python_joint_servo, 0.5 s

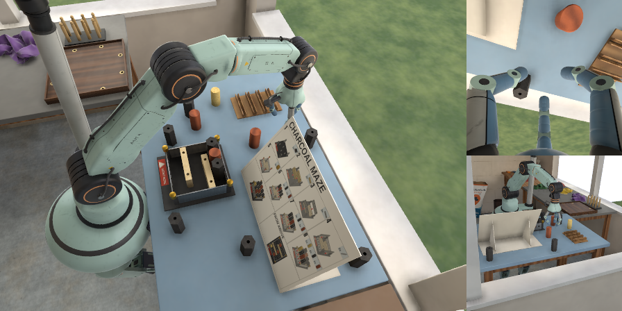R joints -14 32 67 -2 71 -65, 569 136 163, 1 0 -100, 18 98 0, 55, tips 0 -36 146, 31 18 147, -31 18 147. Torso joints 238. Base. Camera 225 -464 932, 14 53 -84, 97 -24 1
arm.servo_j([-0.237, 0.562, 1.167, -0.043, 1.246, -1.138])
arm.gripper.move(0.055)
arm.move_thumb(0.000, -0.036, 0.146)
arm.move_index(0.031, 0.018, 0.147)
arm.move_middle(-0.031, 0.018, 0.147)
torso.move(0.238)
base.move(0.000, 0.000, 0.000)

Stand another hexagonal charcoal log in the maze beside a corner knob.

arm.servo_j([-0.162, 0.895, 0.610, -0.032, 1.410, -1.160])
